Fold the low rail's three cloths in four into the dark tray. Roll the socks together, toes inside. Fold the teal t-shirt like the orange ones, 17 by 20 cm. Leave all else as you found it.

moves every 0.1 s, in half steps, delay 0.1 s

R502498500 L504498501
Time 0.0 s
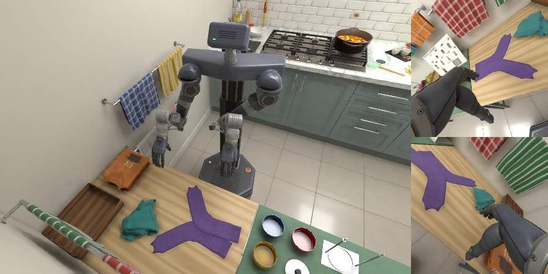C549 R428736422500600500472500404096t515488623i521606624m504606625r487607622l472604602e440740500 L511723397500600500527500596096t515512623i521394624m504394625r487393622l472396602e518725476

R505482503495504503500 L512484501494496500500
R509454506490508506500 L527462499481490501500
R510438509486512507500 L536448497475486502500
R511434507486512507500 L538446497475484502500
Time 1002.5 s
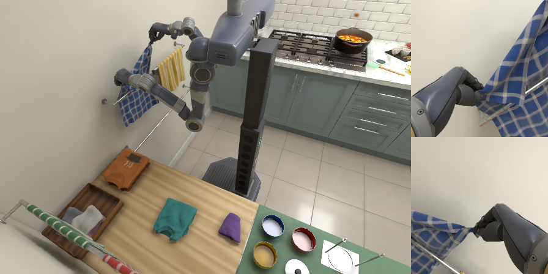C549 R416628549435574516428433518000t512548623i521545624m502553628r487547622l472549609e499673566 L379657492446574539560567456000t514461625i522448626m503450626r487454622l472451610e476688443

R536518478 L515510489
R532524481 L515514491
R532526481 L515514491
R534528482 L515514489
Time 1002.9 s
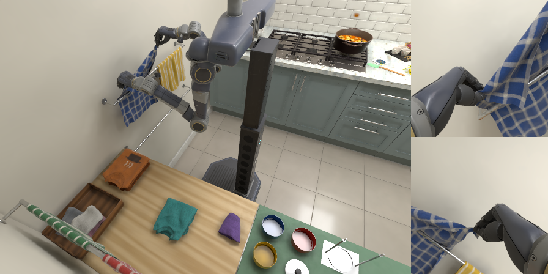C549 R424633545435574516428433518000t512548623i521545624m502553628r487547622l472549609e504678563 L382660490446574539560567456000t514461625i522448626m503450626r487454622l472451610e481689443

R534528482 L515514489
R532528481e544522482 L515514489
R532528481e549520479 L515516489
R532528481 L515514489
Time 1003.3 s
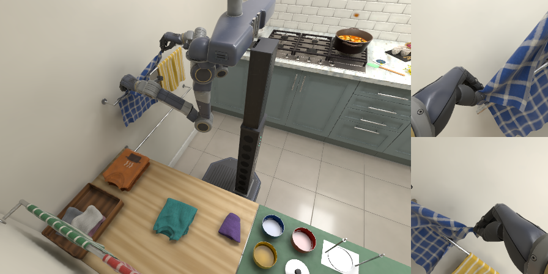C549 R430639541435574516428433518000t512548623i521545624m502553628r487547622l472549609e514684558 L385663488446574539560567456000t514461625i522448626m503450626r487454622l472451610e487690443

R532528481 L515514489
R531528483 L515516491
R526532486 L510516492
R522538487 L508516494
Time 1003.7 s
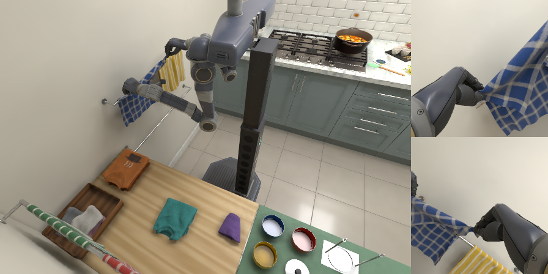C549 R437645537435574516428433518000t512548622i521545624m502553628r487547622l472549609e528688550 L388667485446574539560567456000t514461625i522448626m503450626r487454622l472451610e493689444

R519540488 L506516493
R518538488 L508516494
R518538488 L508516494
R517540490 L505516495
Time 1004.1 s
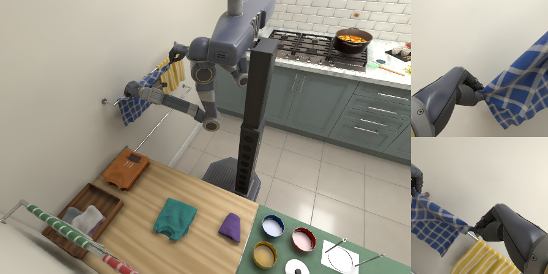C549 R441654534435575516428433518000t512548622i521545624m502553628r487547622l472549609e547689536 L389670484446574539560567456000t514461625i522448626m503450626r487454622l472451610e496689444

R519540490 L505516495
R519540490 L508516494
R518540488 L508516494
R517540490 L505516495
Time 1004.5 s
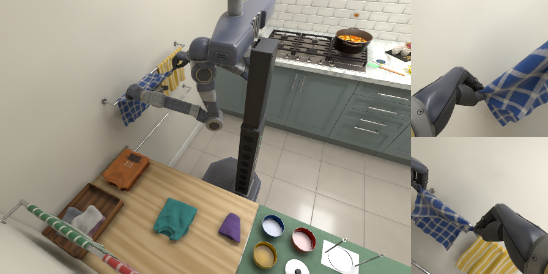C549 R444663532435575516428433518000t512548622i521545624m502553628r487547622l472549609e563683524 L390674483446574539560567456000t514461625i522448626m503450626r487454622l472451610e500689445

R512540495 L503516497
R505542497499500498500 L502518499
R502542499499500496500 L502520500
R502542500 L502520500
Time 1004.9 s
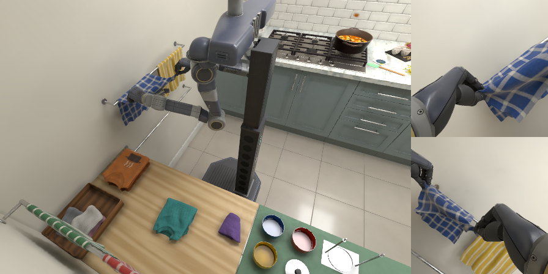C549 R446673530436575516427434518000t512548622i521545624m502553628r487547622l472549609e572678519 L390678482446574539560567456000t514461625i522448626m503450626r487454622l472451610e502688445

R502542500499500498500 L502520500
R504542499499500498500 L502518500
R504542501499500496500 L502518500
R502542500 L502520500
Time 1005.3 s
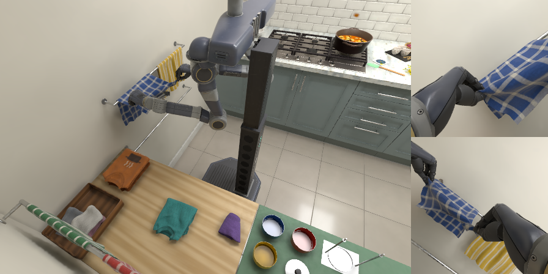C549 R446682530437577515426436519000t512548622i521545624m502553628r487547622l472549609e575675516 L390683482446574539560567456000t514461625i522448626m503450626r487454622l472451610e504688445

R502542500499500498500 L500520500
R502542500499500498500 L500520500
R495540503500500498500 L498516501
R488538507499500496500 L495516503
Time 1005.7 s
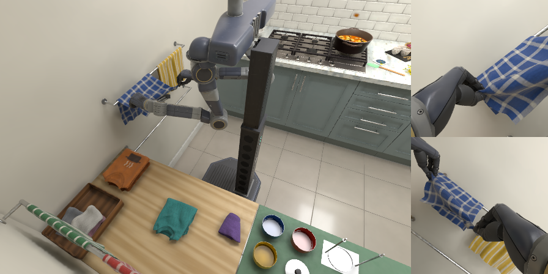C549 R446692530439578514424438519000t512548622i521545624m502553628r487547622l472549609e575674513 L390688483446574539560567456000t514461625i522448626m503450626r487454622l472451610e505688445

R485538509 L495516505
R485538509499500498500 L495516505
R486538507 L493516504
R486536507500500498500 L493516504
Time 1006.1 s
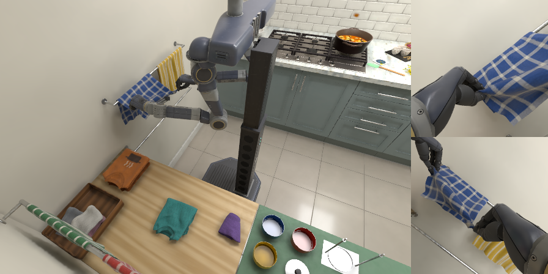C549 R443701532441580514423440519000t512548622i521545624m502553628r487547622l472549609e571677514 L388692483446574539560567456000t514461625i522448626m503450626r487454622l472451610e505688445

R488536507501500496500 L495516503
R488536507499500496500 L495516503
R488538507 L495516505
R485538509499500498500 L495516505
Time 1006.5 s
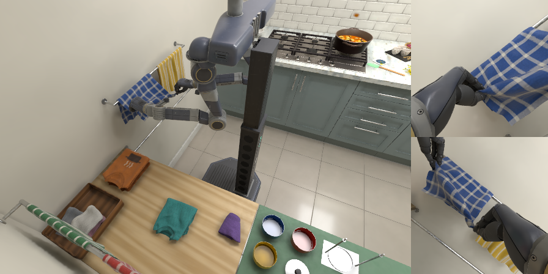C549 R440709533443581514421442520000t512548622i521545624m502553628r487547622l472549609e567679514 L386696484446574539560567456000t514461625i522448626m503450626r487454622l472451610e503688445

R479534511499500498500 L491514504
R474530514499500498500 L488512505
R471530515499500496500 L488512507
R471530515 L488512507
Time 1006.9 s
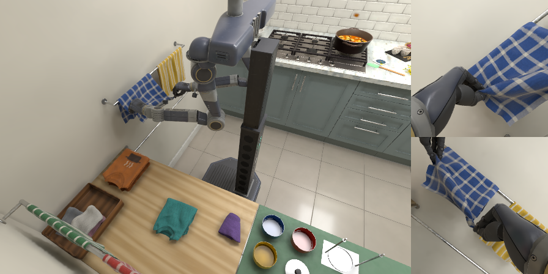C549 R434717536445582513420443520000t512548622i521545624m502553628r487547622l472549609e561682516 L384699485446574539560567456000t514461625i522448626m503450626r487454622l472451610e501689444

R471528515500500498500 L488510507
R472528513499500498500 L490510508
R472530513499500496500 L488512507
R474528514 L488510505
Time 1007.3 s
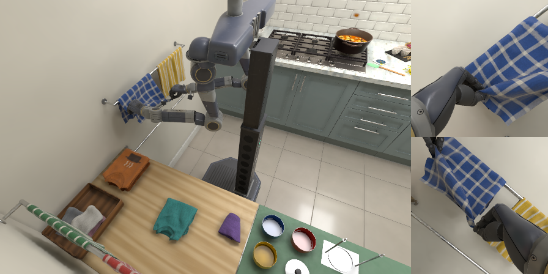C549 R427724539447584513419445520000t512548622i521545624m502553628r487547622l472549609e553686522 L380702487446575539560567456000t514461625i522448626m503450626r487454622l472451610e498689444

R485516509 L495506503
R497504503
L502498499
hold
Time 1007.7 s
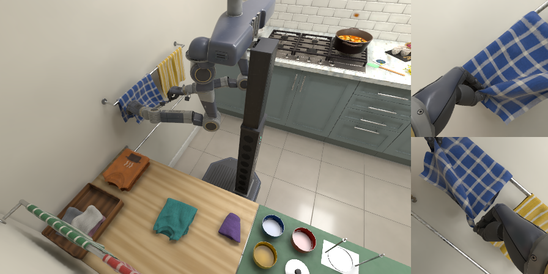C549 R423729541448585513418447520000t512548622i521545624m502553628r487547622l472549609e549687525 L378704488446574539560567456000t514461625i522448626m503450626r487454622l472451610e496689444

hold
hold
R500498500
L500500500
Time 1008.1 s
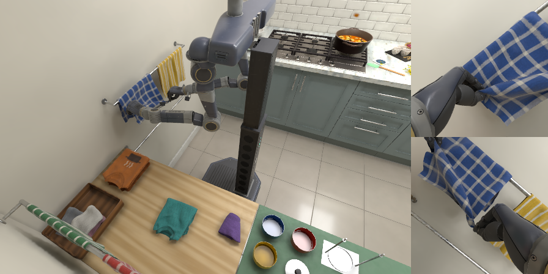C549 R423728541448584513418446520000t512548622i521545624m502553628r487547622l472549609e549687525 L378704488446574539560567456000t514461625i522448626m503450626r487454622l472451610e496689444

hold
R502500499
hold
hold
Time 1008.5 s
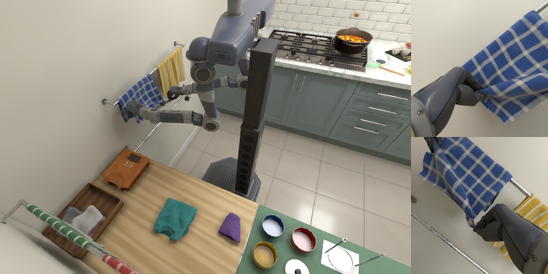C549 R423728541448584513418446520000t512548622i521545624m502553628r487547622l472549609e548687525 L378704488446574539560567456000t514461625i522448626m503450626r487454622l472451610e496689444

hold
L502498500
R497500503
R485506509499500498500
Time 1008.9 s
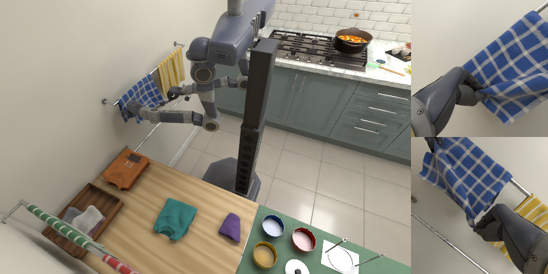C549 R423728541448584513418446520000t512548622i521545624m502553628r487547622l472549609e548687525 L378704488446574539560567456000t514461625i522448626m503450626r487454622l472451610e496689444

R476512514 L500498502
R471514515499500498500
R471514517 L500498502
R471512515499500498500 L500498502
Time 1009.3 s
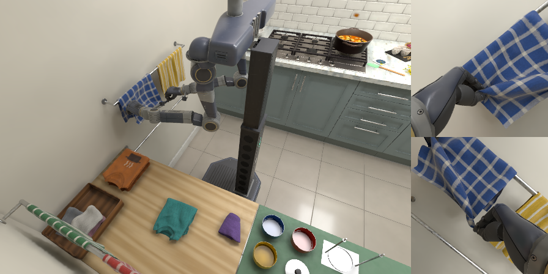C549 R418731543449585512417448521000t512548622i521545624m502553628r487547622l472549609e543689535 L378704488446574539560567456000t514461625i522448626m503450626r487454622l472451610e495689444

R472512513499500496500e456496577 L500498500
R471512515e454492569 L500498500
R476510514 L500498500
R488504507
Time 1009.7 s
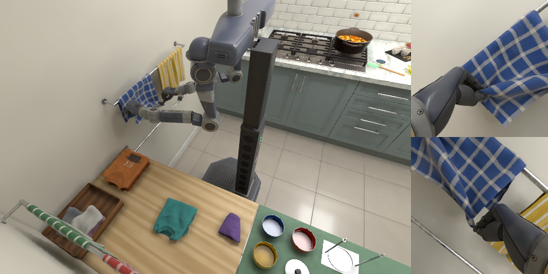C549 R411734547451587511416450521000t512548622i521545624m502553628r487547622l472549609e534688551 L377704489446574539560567456000t514461625i522448626m503450626r487454622l472451610e495689444

R498500501
L502498499
hold
hold
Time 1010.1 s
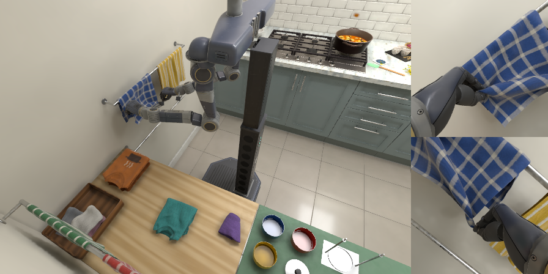C549 R409735548451587511416450521000t512548622i521545624m502553628r487547622l472549609e531688554 L377704489446574539560567456000t514461625i522448626m503450626r487454622l472451610e495689444

hold
hold
hold
hold
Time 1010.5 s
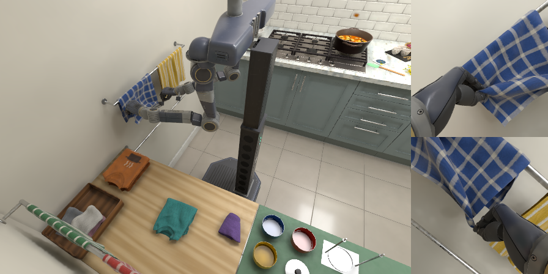C549 R409735548451587511416450521000t512548622i521545624m502553628r487547622l472549609e531688554 L377704489446574539560567456000t514461625i522448626m503450626r487454622l472451610e494689444

hold
hold
hold
hold
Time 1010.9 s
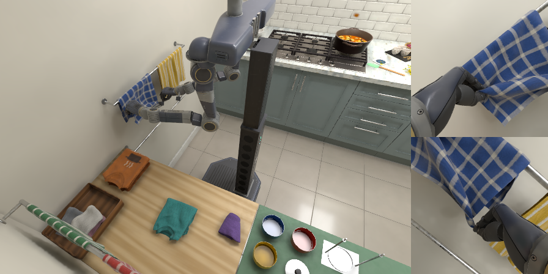C549 R409735548451587511416450521000t512548622i521545624m502553628r487547622l472549609e531688554 L377704489446574539560567456000t514461625i522448626m503450626r487454622l472451610e495689444

hold
hold
hold
Re501502488
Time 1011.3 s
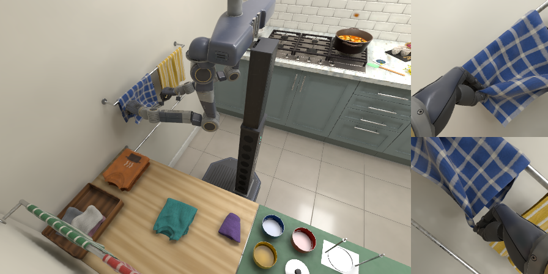C549 R409735548451587511416450521000t512548622i521545624m502553628r487547622l472549609e531688554 L377704489446574539560567456000t514461625i522448626m503450626r487454622l472451610e495689444

Re502504476
Re503504474
Re502504476
Re502504478
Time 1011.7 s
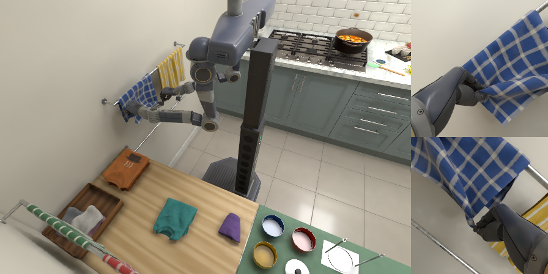C549 R409735548451587511416450521000t512548622i521545624m502553628r487547622l472549609e532689549 L377704489446574539560567456000t514461625i522448626m503450626r487454622l472451610e495689444

hold
Re500502484
hold
Re500502484
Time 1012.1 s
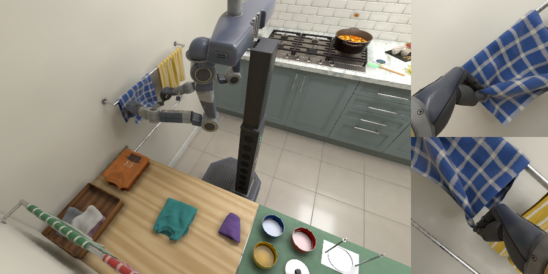C549 R409735548451587511416450521000t512548622i521545624m502553628r487547622l472549609e533689545 L377704489446574539560567456000t514461625i522448626m503450626r487454622l472451610e495689444

hold
Re499500487
hold
R507500498e502500486 L504500499
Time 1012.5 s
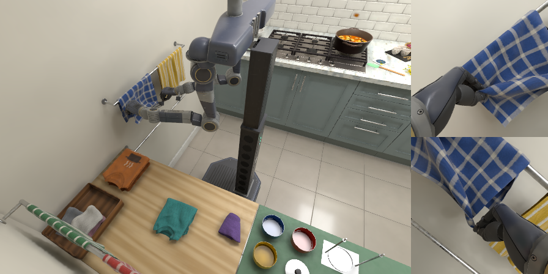C549 R409735548451587511416450521000t512548622i521545624m502553628r487547622l472549609e533689542 L377704489446574539560567456000t514461625i522448626m503450626r487454622l472451610e495689444

R525494492501502502500e523502483 L510500494
R542488480503500505500 L517500492
R551484480502502507500 L521500489
R551484478502502507500 L523502489
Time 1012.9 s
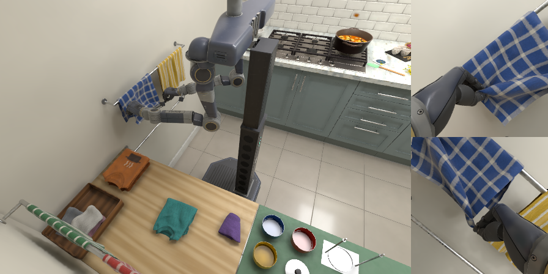C549 R415733545449585513417448520000t512548622i521545624m502553628r487547622l472549609e538690539 L379704488446574539560567456000t514461625i522448626m503450626r487454622l472451610e496689444

R551486478502500507500 L521504491
R549488477500500506500 L518502492
R548488475500500506500 L518504492
R550486475502500509500 L519504490
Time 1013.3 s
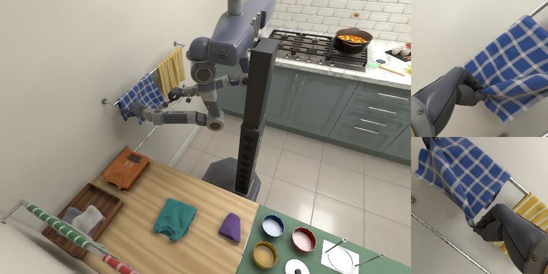C549 R426730540445583514420444520000t512548622i521545624m502553628r487547622l472549609e550688537 L383705486446574539560567456000t514461625i522448626m503450626r487454622l472451610e501689444

R552486476502500509500 L521502491
R549484477502500507500 L521498491501502502500
R540470481 L521490491
R533458486e535486501 L518480492500500500500
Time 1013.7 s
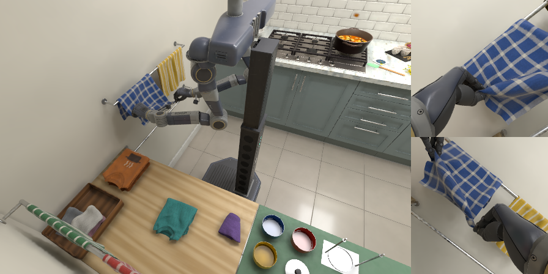C549 R436726535441579515423439519000t512548622i521545624m502553628r487547622l472549609e561686536 L387705484445574540559568456000t514461625i522448626m503450626r487454622l472451610e505688445

R530452489 L518476494
R530452487 L520474495e516496510
R530452487 L520474493
R532450488 L520474493
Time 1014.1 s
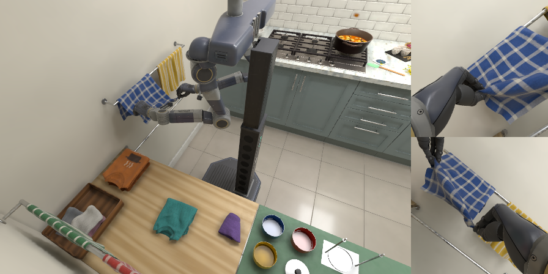C549 R443715532441579515423439519000t512548622i521545624m502553628r487547622l472549609e569682536 L391700482446574540560567456000t514461625i522448626m503450626r487454622l472451610e509687446

R532450488 L518474494
R530450487 L518474494
R530450487 L518476494
R528450487 L518474494
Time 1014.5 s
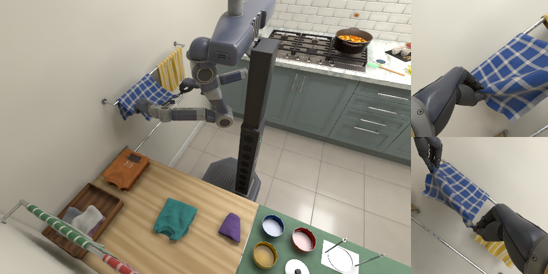C549 R449704530441579515423439519000t512548622i521545624m502553628r487547622l472549609e576679535 L395695481446574540560567456000t514461625i522448626m503450626r487454622l472451610e512686447

R518448492 L514472495
R509442498 L509468498
R504440501 L504468499
R504440501 L504468501
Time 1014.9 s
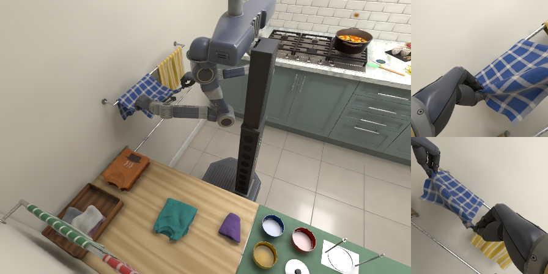C549 R453692528441579515423439519000t512548622i521545624m502553628r487547622l472549609e579677536 L397688480446574540560567456000t514461625i522448626m503450626r487454622l472451610e514686447

R504442499 L504466501
R504440499 L506466501
R506440501 L506468500
R506440501 L506468500
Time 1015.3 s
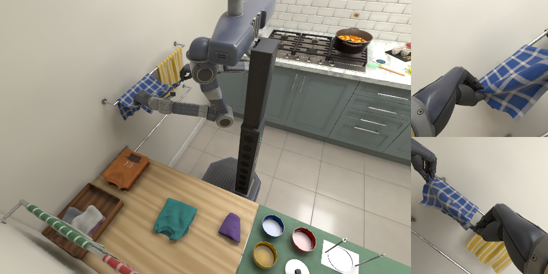C549 R453679529441579515423439519000t512548622i521545624m502553628r487547622l472549609e576678538 L398681481446574540560567456000t514461625i522448626m503450626r487454622l472451610e512686447

R504440499 L506466500
R502440500 L504466501
R494440507 L499468506
R484442514 L496468509
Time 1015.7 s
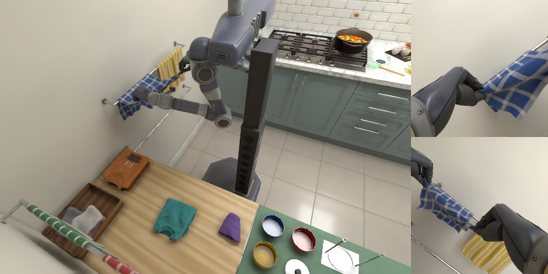C549 R454666529441579515423439519000t512548622i521545624m502553628r487547622l472549609e569683539 L399674481446574540560567456000t514461625i522448626m503450626r487454622l472451610e510687447

R479442517 L493466511
R479440517 L491466510
R481440516 L491466510
R481442516 L493466511
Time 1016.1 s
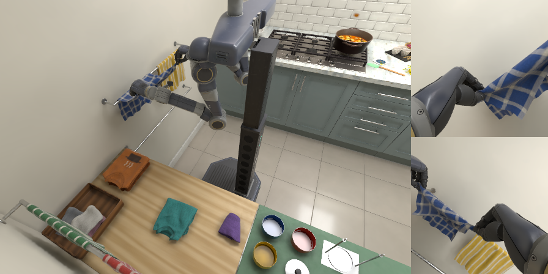C549 R449653533441579515423439519000t512548622i521545624m502553628r487547622l472549609e547689540 L397667483446574540560567456000t514461625i522448626m503450626r487454622l472451610e503688445

R481442516 L494466509
R481442518 L493468511
R474448522 L488470514
R464454526 L485472517
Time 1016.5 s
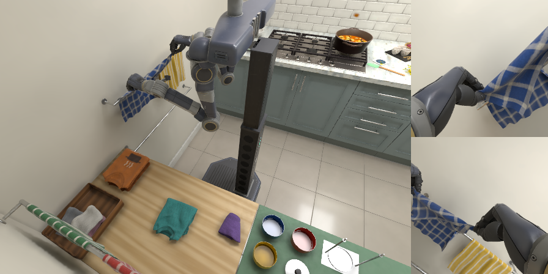C549 R444640537441579515423439519000t512548622i521545624m502553628r487547622l472549609e520688543 L394660486446574540560567456000t514461625i522448626m503450626r487454622l472451610e495689444

R460456527 L481472516
R460456527 L481474516
R462456527 L481474516
R463456526 L483474516
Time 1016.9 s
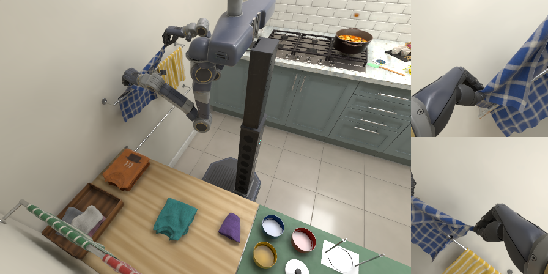C549 R434631543441579515423439519000t512548622i521545624m502553628r487547622l472549609e502680547 L389654489446574540560567456000t514461625i522448626m503450626r487454622l472451610e484689443

R463456526 L483474516
R462458527 L481474516
R457468530 L479478519
R450478533 L476486521
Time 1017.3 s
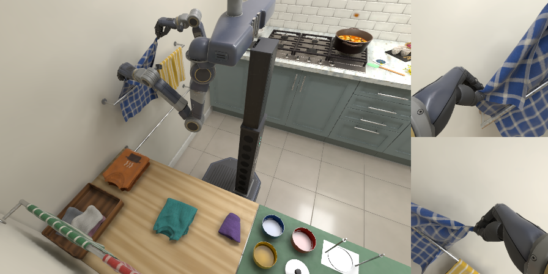C549 R424621549441579515423439519000t512548622i521545624m502553628r487547622l472549609e490672551 L384648493446574540560567456000t514461625i522448626m503450626r487454622l472451610e474688443

R448480534 L474488520
R450480533 L474486520
R450482535 L474486520
R450482535 L474486520
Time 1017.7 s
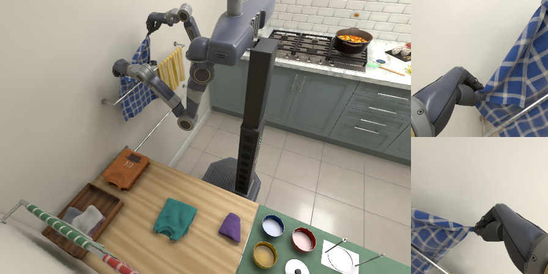C549 R412617556441580515423439519000t512548622i521545624m502553628r487547622l472549609e485667554 L378646498446574540560567456000t514461625i522448626m503450626r487454622l472451610e466686444

R450480533 L474486520
R453482531 L474488520
R465490524 L479492517
R478496515501500504500 L484496513
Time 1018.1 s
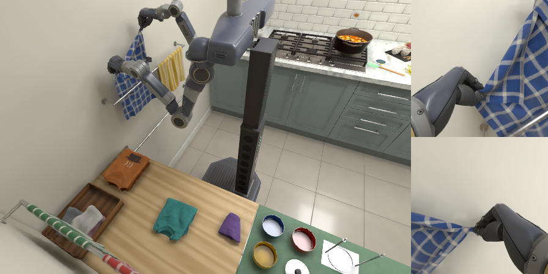C549 R400614563441580515423439519000t512548622i521545624m502553628r487547622l472549609e480661557 L371644502446574540560567456000t514461625i522448626m503450626r487454622l472451610e458683446

R484496513 L487498509
R487498511 L487496509
R487498511501502502500 L487498511e484492498
R484498513 L487500511
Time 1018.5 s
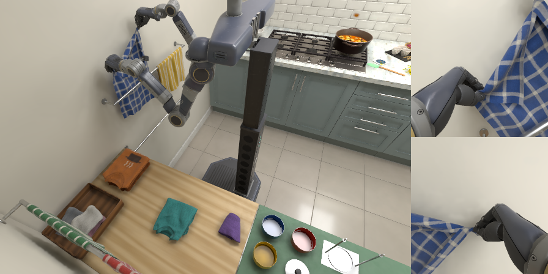C549 R396614566440578515424438519000t512548622i521545624m502553628r487547622l472549609e480660557 L368643505446574540560567456000t514461625i522448626m503450626r487454622l472451610e455681447

R482498512500500502500 L485498511
R482498512499500504500 L485498511
R484498513 L485498511
R487500511501500502500 L487500509
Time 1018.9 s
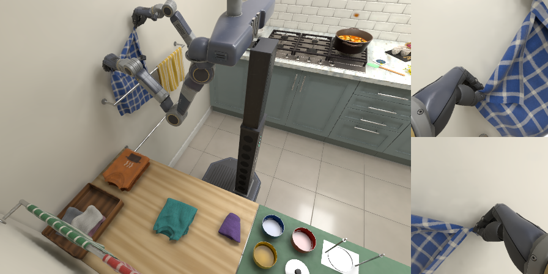C549 R391614569439577516425437520000t512548622i521545624m502553628r487547622l472549609e479659558 L363644508446574540560567456000t514461625i522448626m503450626r487454622l472451610e452680447

R494508507 L494508507
R501520502 L501518502
R500526502 L502524500
R500524502 L500524500
